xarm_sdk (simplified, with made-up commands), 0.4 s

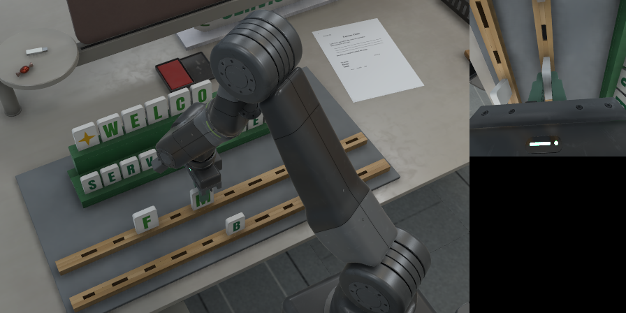R 478 155 73, 0 1 -100, 100 2 0, 11. Base. Camera -278 451 1223, 56 -28 -78, -45 -89 0
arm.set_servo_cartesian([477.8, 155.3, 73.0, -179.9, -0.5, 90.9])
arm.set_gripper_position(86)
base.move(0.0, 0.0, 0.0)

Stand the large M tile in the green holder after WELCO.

arm.set_servo_cartesian([479.3, 154.7, 94.7, -179.9, -0.4, 90.9])
arm.set_gripper_position(0)
base.move(0.0, 0.1, 0.0)
